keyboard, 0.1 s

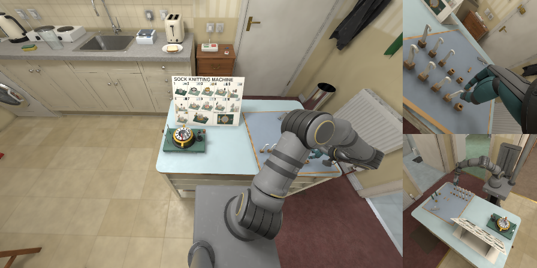R 527 593 302, 0 100 0, -3 0 100, 4, tips 13 28 105, 13 51 106, 5 36 62. Base. Camera 697, 0 81 59, 100 0 0

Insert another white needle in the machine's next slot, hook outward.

> f3
